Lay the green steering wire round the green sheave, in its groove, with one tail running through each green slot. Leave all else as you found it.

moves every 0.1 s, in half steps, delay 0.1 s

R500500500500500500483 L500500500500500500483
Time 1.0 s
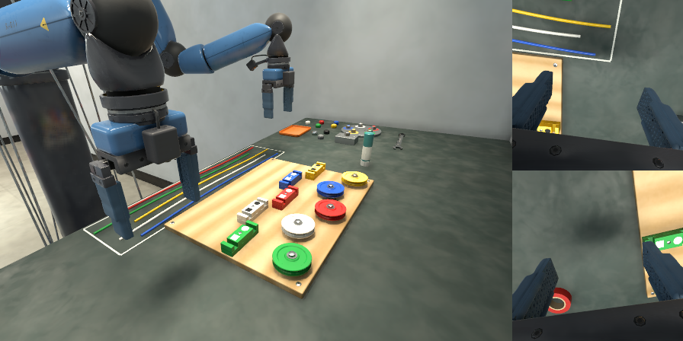C525 R465550329500600500562500578094e393488363 L515547458500600500562500578094e438505469

R500500500500478500500 L500500500500520500500
R500498500500442500466 L500498500500552500466
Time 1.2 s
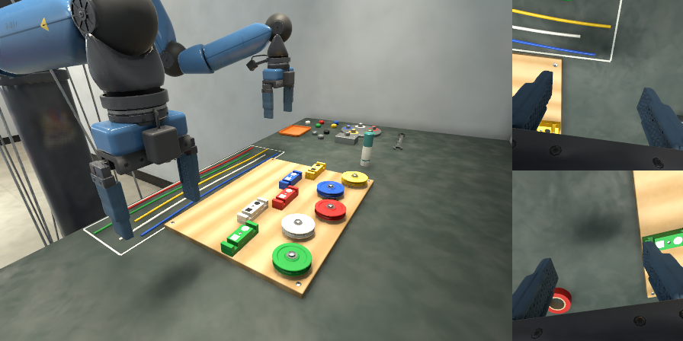C525 R465550329500600500557500582094e393488363 L515547458500600500567500574094e438505469

R500498500500420500500 L500498500500572500500
R498500500500416500460 L498500500500576500460
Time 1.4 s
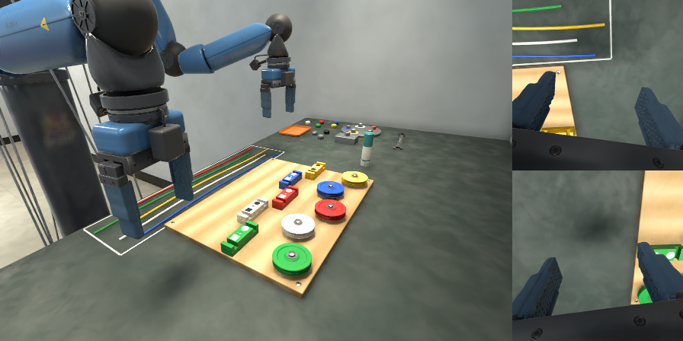C525 R465550329500600500529500596070e393488363 L515547458500600500585500553074e438505469

R487500509500428500473 L492500501500564500469
R469500522500448500471 L482500499500546500466
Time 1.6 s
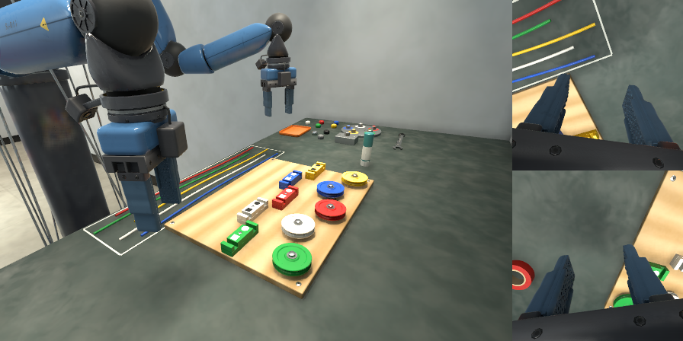C525 R465550330500600500507500600048e393488363 L515547458500600500594500534053e438505469

R450500535500460500500 L470500498500536500500
R433502547500462500500 L460504499500534500500
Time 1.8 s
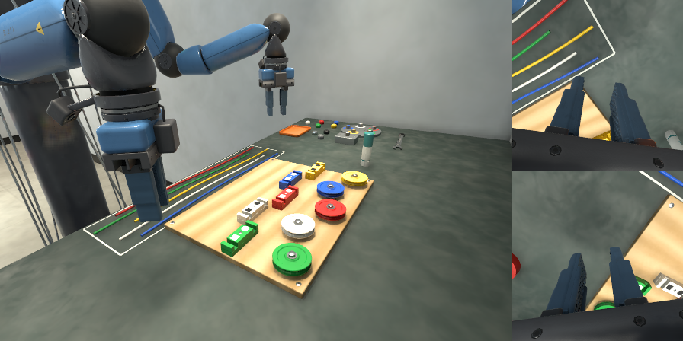C525 R461550333500600500489500599026e389491365 L513547458500600500598500519026e436505469

R423506553500462500500 L456506499500534500500
R422510555500464500500 L456510497500532500500
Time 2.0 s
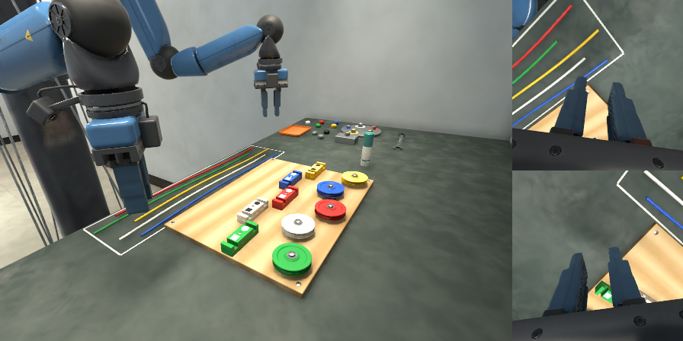C525 R451551340501600500470500595026e377500372 L507548457500600500600500502026e430507469

R422514555500464502500 L456516497500532500500
R424518555500462502500 L456522497500534500500
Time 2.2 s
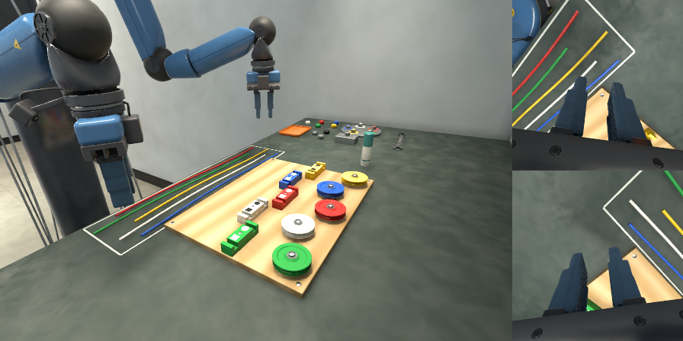C525 R442552346500600499457501590026e368505376 L502550457500600500599500489026e425509470

R424524555502462502500 L458528497500534500500
R425528553502464502500 L458532499500532500500
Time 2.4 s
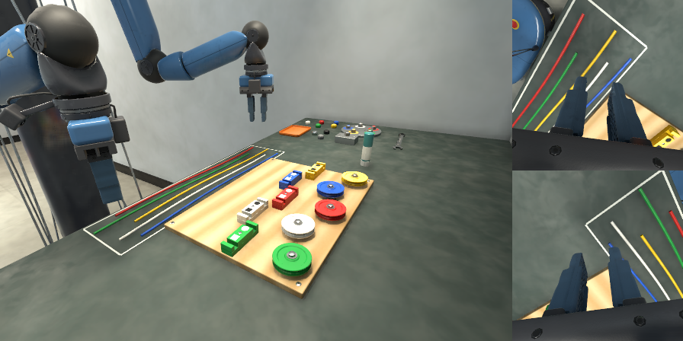C525 R435554351500600500447501585026e364506379 L498552457500600500598500479026e422509470

R433530547500464500500 L460536499500532500500
R443532540500464500500 L466540498500534500500
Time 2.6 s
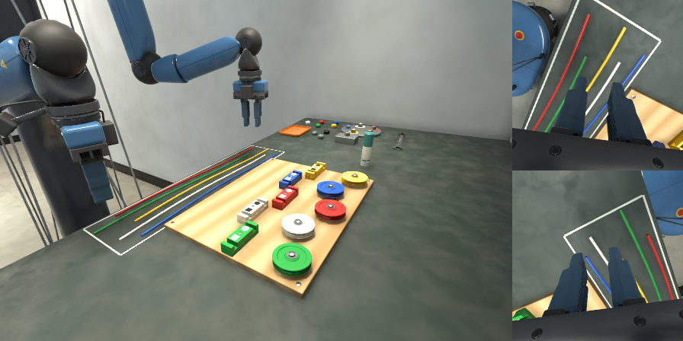C525 R427557356500600500436500576026e355509383 L493556457500600500594500467026e417510471

R458530531500462500500 L476538500500534500500
R473528520500462500500 L486534499500534500500
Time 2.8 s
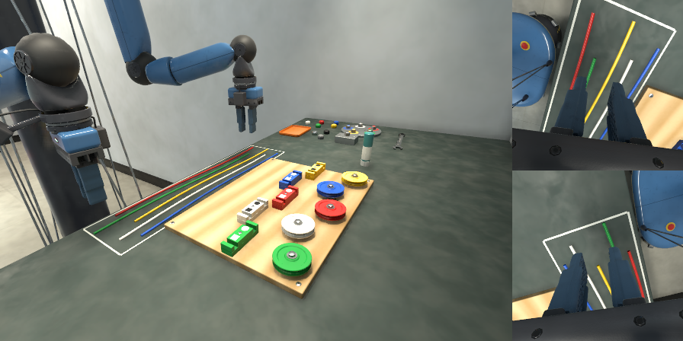C525 R421561361500600500423500563026e345510387 L489561457500600500588500452026e411510472

R487520509500474502500 L492524499500524500500
hold
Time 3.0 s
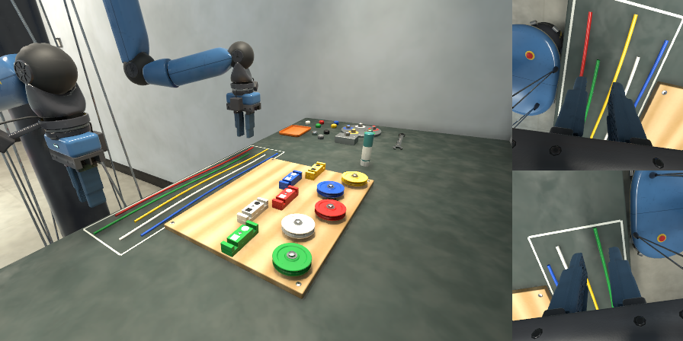C525 R419564363500600500416500554026e343511387 L488564456500600500582500443026e410511472

R500500500502498500500
L500500500500500500500
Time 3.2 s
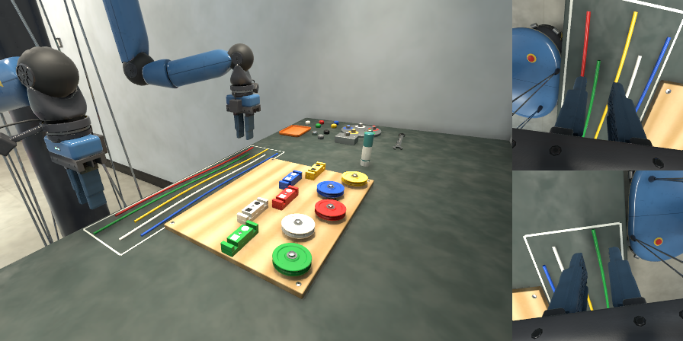C525 R419564363500600500416500554026e343511387 L488564456500600500582500443026e410511472

R500500500500500500488 L500500500500500500488
R500516500 L500514500500498500500
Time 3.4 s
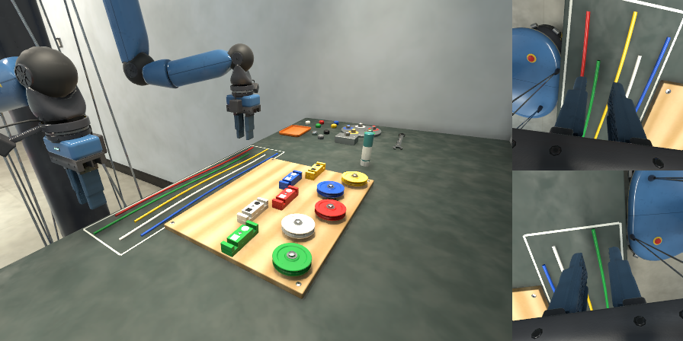C525 R419564362500600500415500553026e343511387 L488564456500600500582500442026e410511472

R502538498500498500500 L500538498500496500500
R502550496 L500550496500494500500
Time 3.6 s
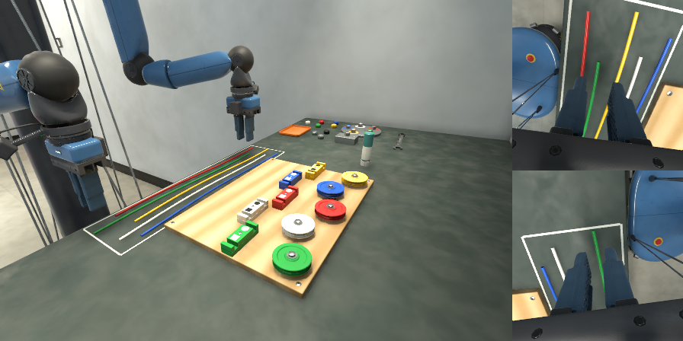C525 R419568362500600500415499553014e343511387 L488568456500600500583500444014e410511472

R502550496 L500550498
R502542498 L500542500
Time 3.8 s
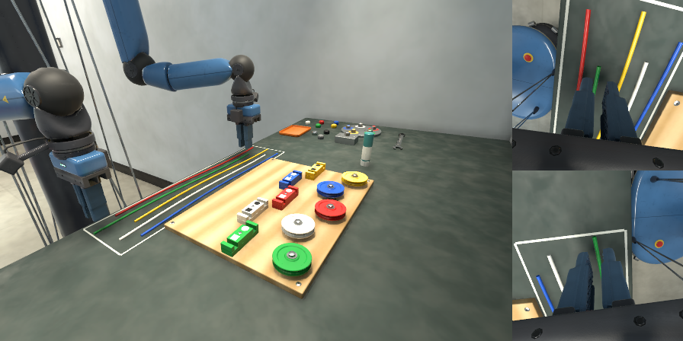C525 R419573362499600500415499553014e344511387 L488573456500600500584500445014e410511472

R500532500 L500532500
R498524502 L500522500
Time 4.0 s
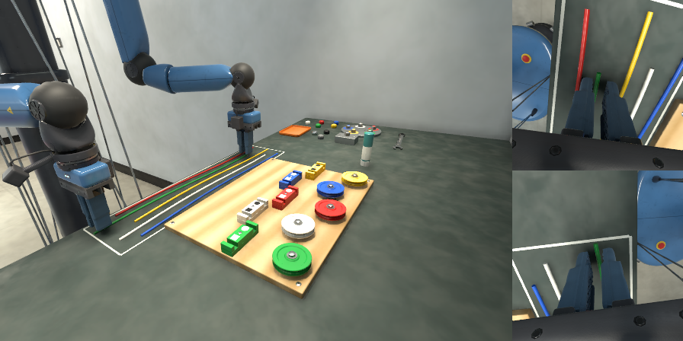C525 R419577362499600500415499553014e344510387 L488577456500600500584500445014e410511472

R498516502 L498516500
R500508500 L500508500
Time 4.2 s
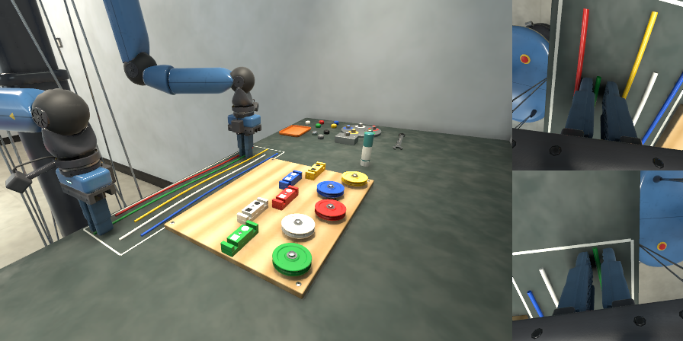C525 R419580362500600500415499553014e344510387 L488580456500600500584500445014e411511472

hold
R500506500500500500500
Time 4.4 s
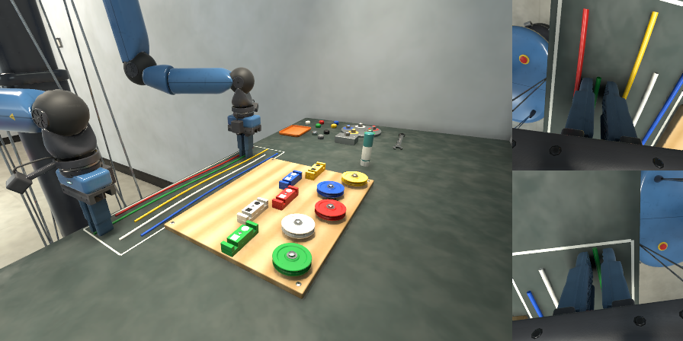C525 R419580362500600500415500553014e344510387 L488580456500600500584500445014e411510472

R500506500500500500486 L500506500500498502486
hold
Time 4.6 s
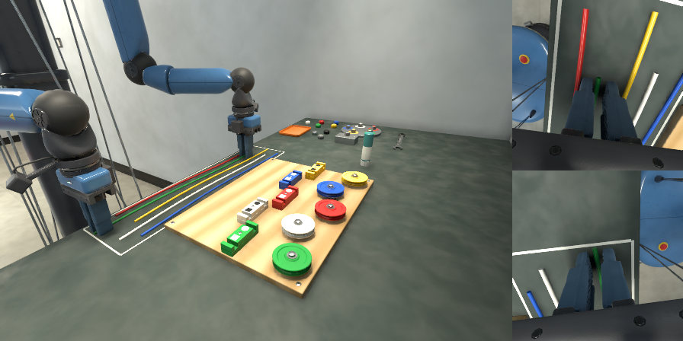C525 R419580362500600500415500553015e344510387 L488580456500600500584500445014e411510472

L498506500500500500500
hold
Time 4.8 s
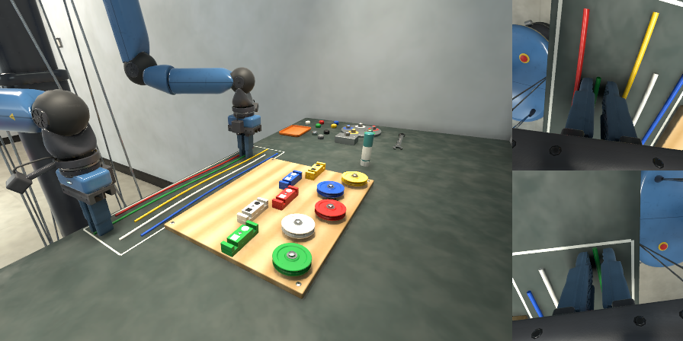C525 R419580362500600500415500553008e344510387 L488580456500600500584500446014e411510472

hold
hold
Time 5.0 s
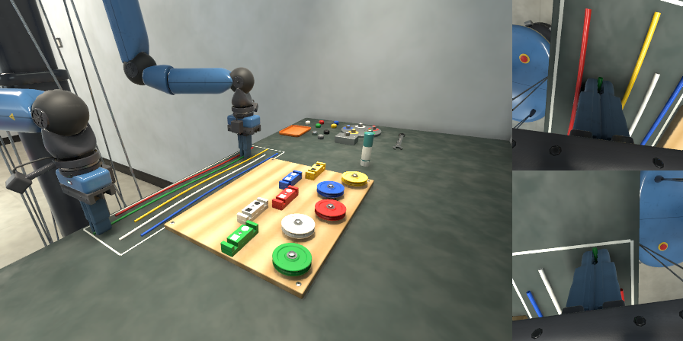C525 R419580362500600500415500553004e344510387 L488580456500600500584500446004e411511472

hold
hold
R502488500502508500500 L502488498498492500500
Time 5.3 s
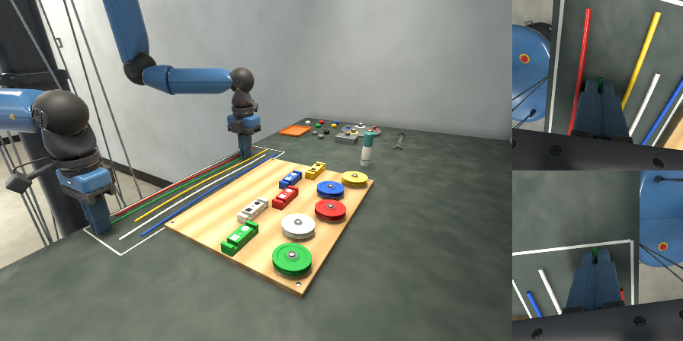C525 R419580362500600500415500553004e344510387 L488580456500600500584500446004e411511472

R502472498504520500500 L502470498496482502500
R504462496504528498500 L502462494496474504500
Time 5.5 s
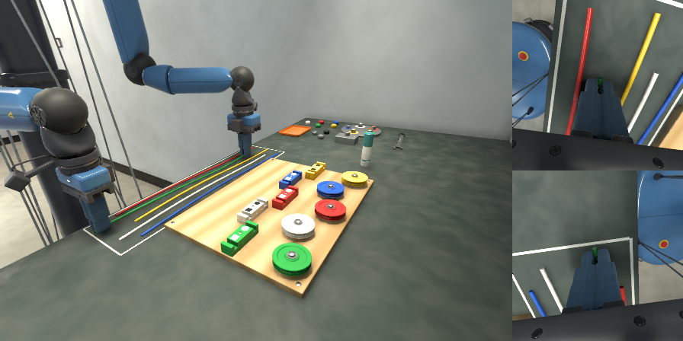C525 R420577362501600501419500559004e344511387 L488577456499600498587500451004e410511472

R506462494504534498500 L501462488496468504500
R511462487506536498500 L503462480496466504500
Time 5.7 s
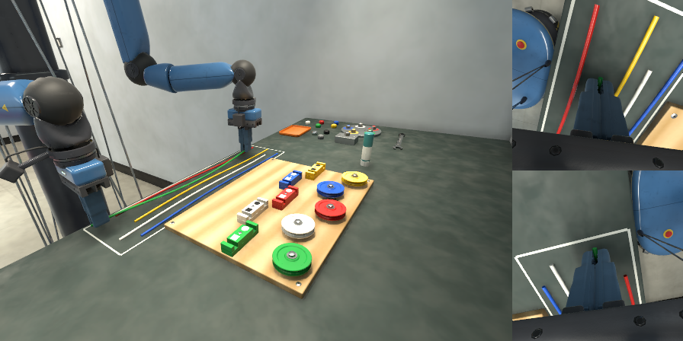C525 R420574361502600502425500566004e344511387 L489574455498600497591500459004e411511472

R517464481506536498500 L506464470496466504500
R522470474506536500500 L509470459496466506500
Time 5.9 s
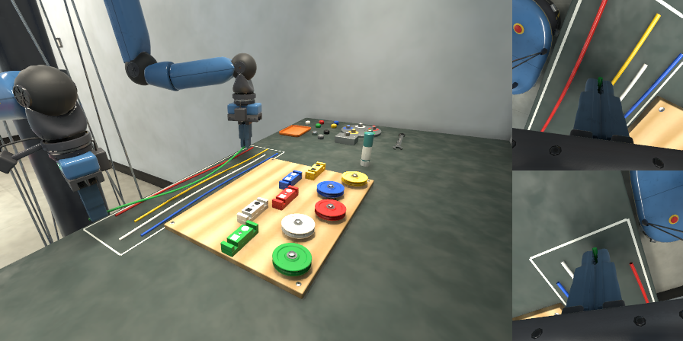C525 R422568359503600505438499578004e346510386 L489568451497600495597501475004e413510471

R528474470508536497500 L511474451494466506500
R532478470508534497500 L510478441494468506500
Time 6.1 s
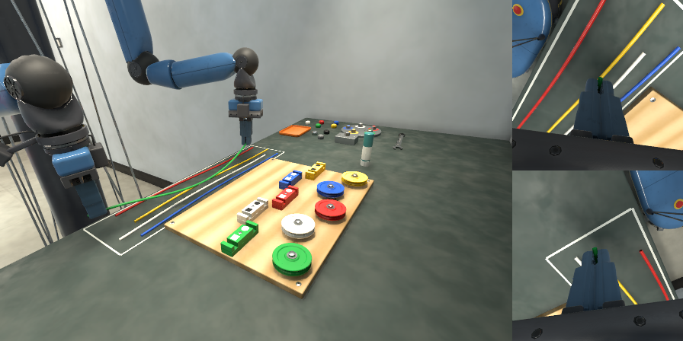C525 R424566357504600506446497584004e347510385 L490566447496600494599503485004e414510471

R538480469508534497500 L507480431494468506500
R542484471508536497500 L505482424492466507500
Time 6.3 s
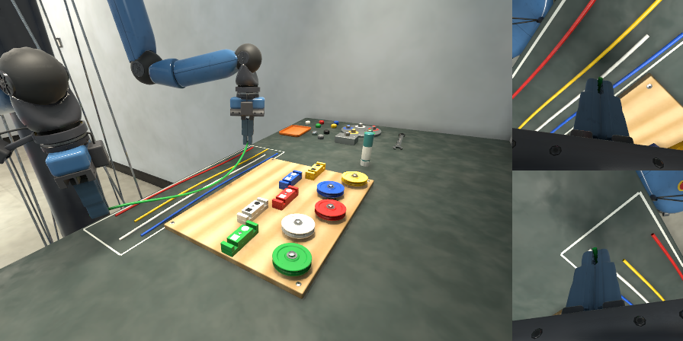C525 R428564353506599509458495591004e351510383 L491564440495599491600505498004e417510470

R544486471508536497500 L505486420492466507500
R548488475510534495500 L504488414492468507500
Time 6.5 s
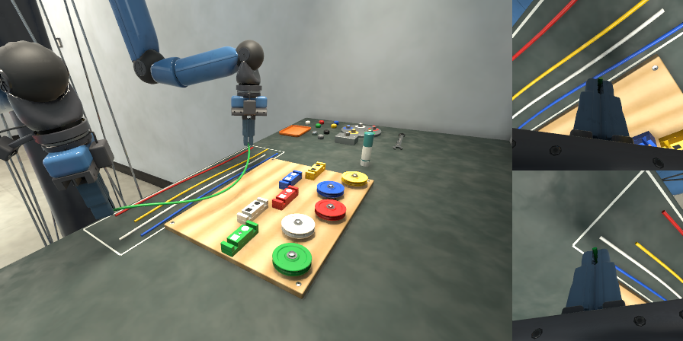C525 R433562350509599511471492595004e355509380 L492562431494599488599508511004e420509468

R550490475510534495500 L504490410492468507500
R553492476510534495500 L500492406491468509500
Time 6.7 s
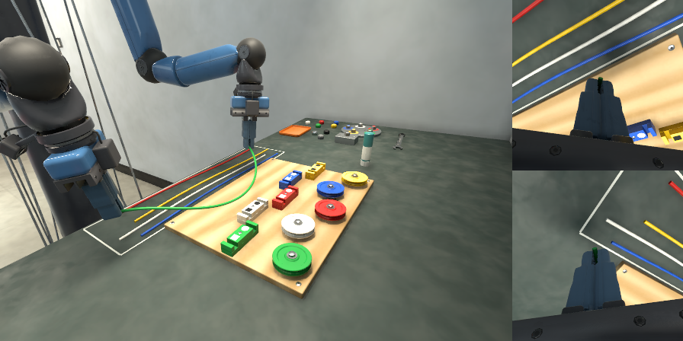C525 R438561347512598513484489598004e360507377 L492561421493599485597511523004e423509465

R555492480510534495500 L500494404491468509500
R555494482510534493500 L500494404490468507500
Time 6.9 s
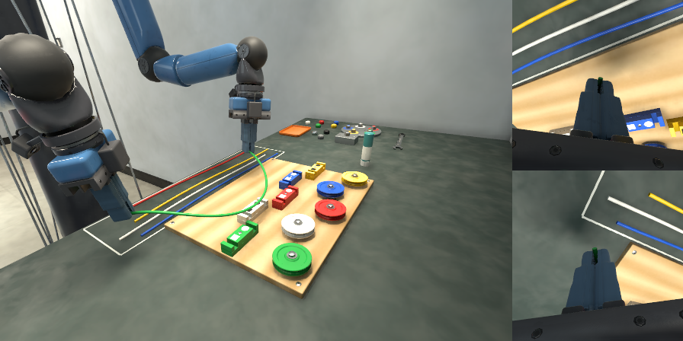C525 R446560344516597516500484599004e367505373 L492560408492598480592516537004e428507460

R553496482510534493500 L496494406488468507500
R551498487510534493500 L494496410488468507500
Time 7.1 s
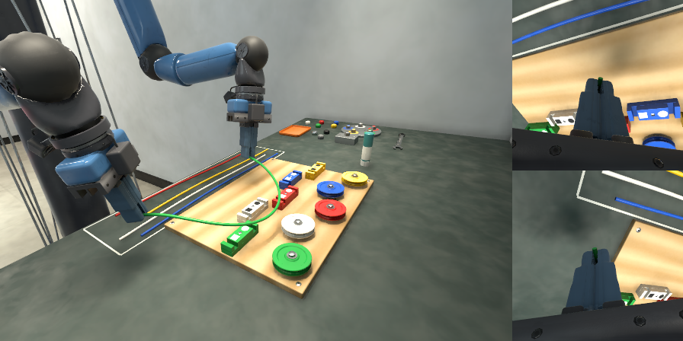C525 R451560342519597517510481598004e368504372 L492560400492597476587518545004e429506458

R551496491511534491500 L494498412488468507500
R550498493511534491500 L494498414486468507500
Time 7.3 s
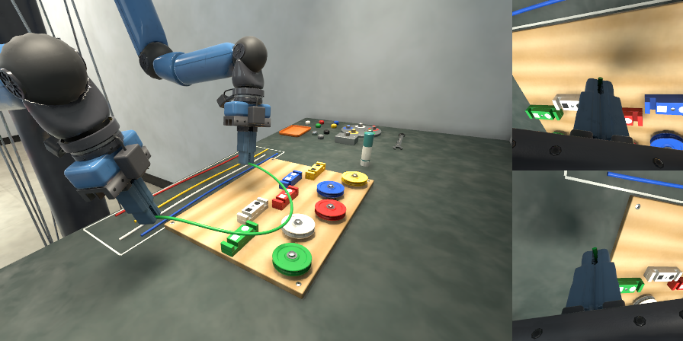C525 R456560341524595518522477595004e372502370 L491559390492596471581523555004e431505455

R546498495509534491500 L493498420486468507500
R542498499509532489500 L493498426486468507500
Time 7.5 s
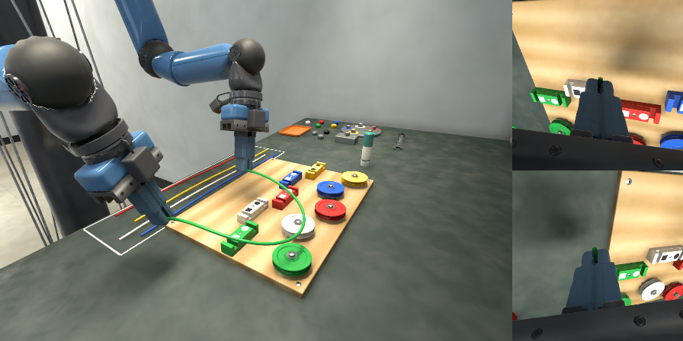C525 R463559340531593518537471588004e375500368 L490559378494593465570529565004e432504450

R538498503509532487500 L490498435484470505500
R532498504509528489500 L490498447486474505500
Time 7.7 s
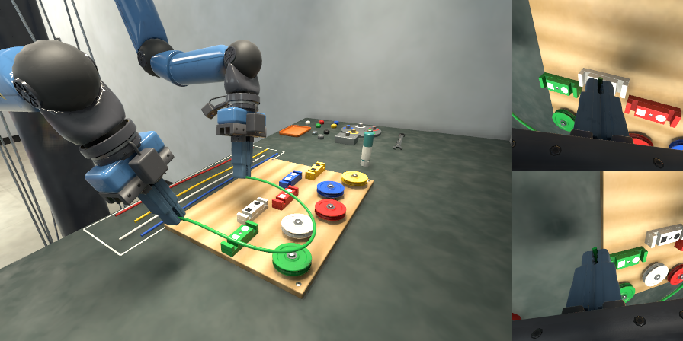C525 R468559340537591517546466582004e376500368 L489559370497591459561534571004e432503449

R522498507507522491500 L491498460490478505500
R512498505504514494500 L495498478494488502500
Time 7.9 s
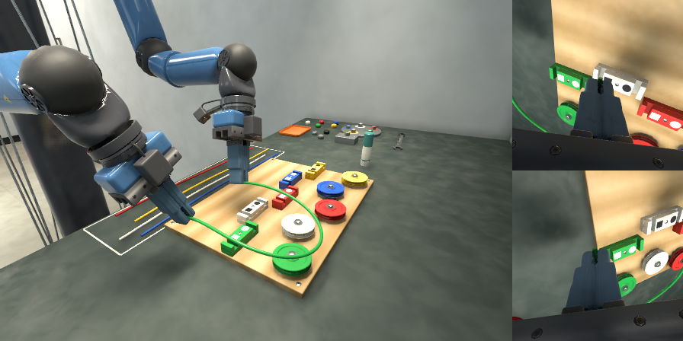C525 R470559340541590517551462578004e376500368 L488559367498590456556537574004e432503448

R504500502
L500498502498500498500
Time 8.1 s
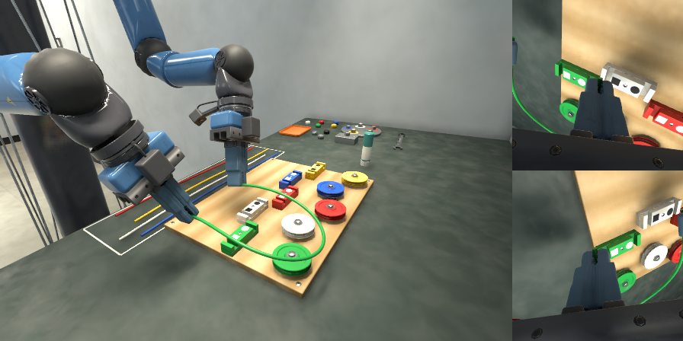C525 R471559341543589516553461575004e375500369 L488559365499589455553539575004e432503447

hold
L500500500500500500500
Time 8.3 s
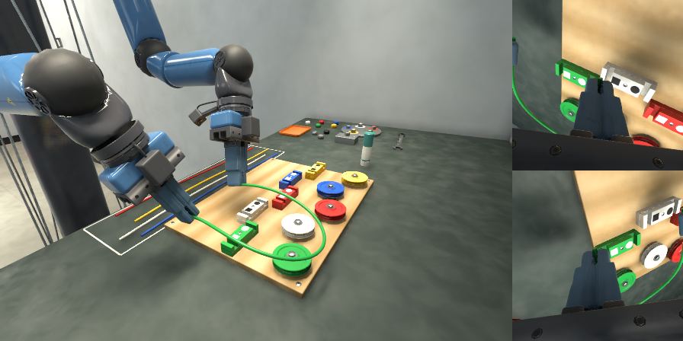C525 R471559341543589516553461575004e375500369 L488559365500589454553539575004e431503448

hold
L500500500
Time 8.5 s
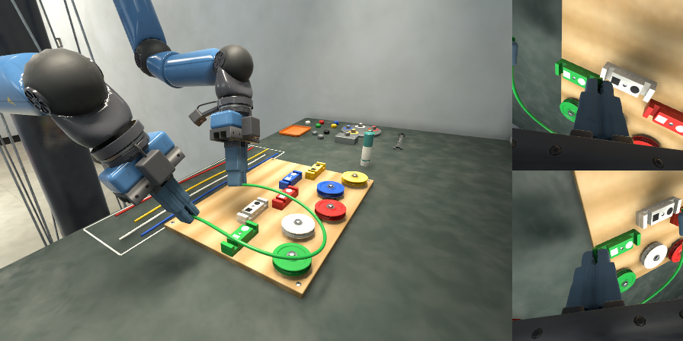C525 R471559341543589516553461575004e375500369 L488559365499589454553539575004e431503448

R500510500e502510500 L500510500e500510500
R500526500e502526500 L500526500e500528500
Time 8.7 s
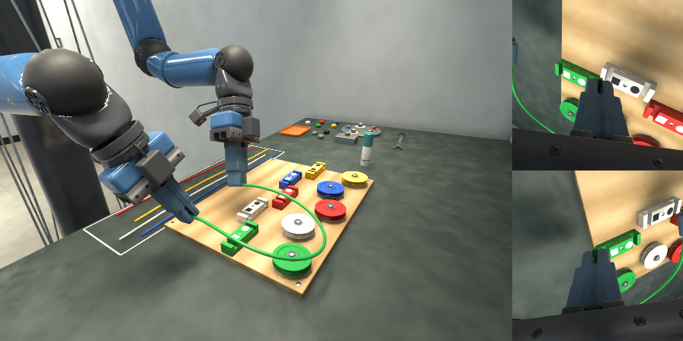C525 R471560341543589516553461575004e375501369 L488560365499589454553539575004e431504448

R498540500e500538500 L500538500e500540500
R500544500e500540500 L500542500e500542500
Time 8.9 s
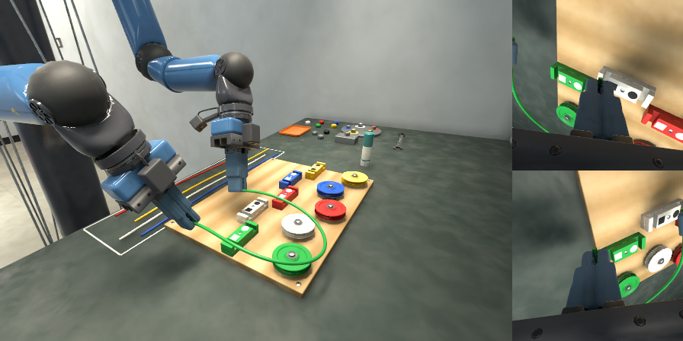C525 R471565341543589516553461575004e375505369 L488565365499589454553539575004e431508448

R500538500e500540500 L500538500e500540500
R500524502e500530500 L500524500e500532500
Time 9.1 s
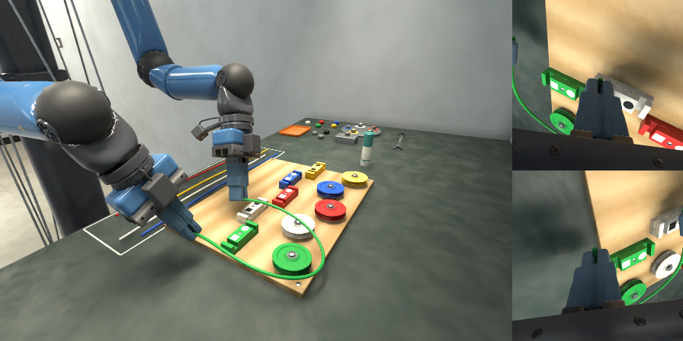C525 R471569341543589516553461575004e375510369 L488569365499589454553539575004e431513448

hold
hold
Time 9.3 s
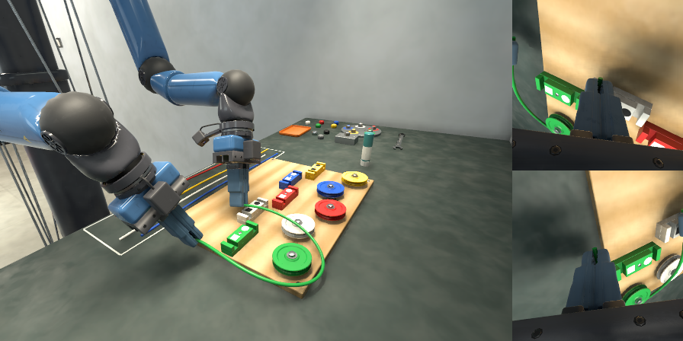C525 R471571341543589516553461575004e375512369 L488570365499589454553539575004e431514448

R498498500
hold
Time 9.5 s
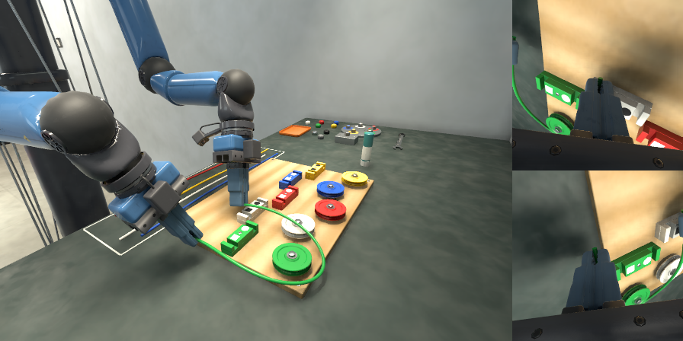C525 R471570341543589516553461575004e375512369 L488570365499589454553539575004e431514448

hold
hold
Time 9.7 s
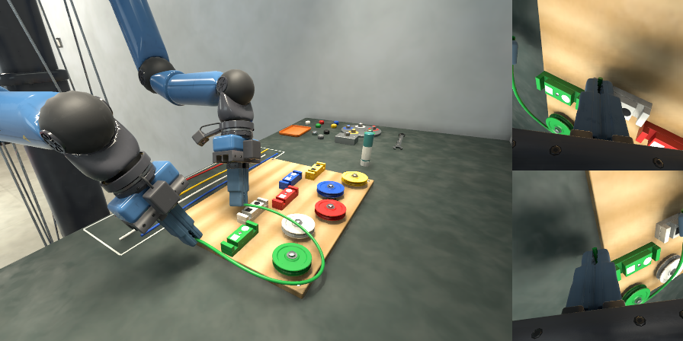C525 R471570341543589516553461575004e375512369 L488570365499589454553539575004e431514448

hold
R492498505 L492500507
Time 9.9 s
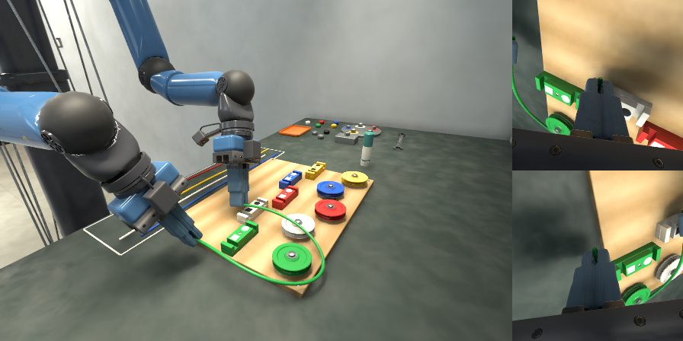C525 R471570341543589516553461575004e375512369 L488570365499589454553539575004e431514448

R487498509500500502500 L485500511
R485498511 L483500511
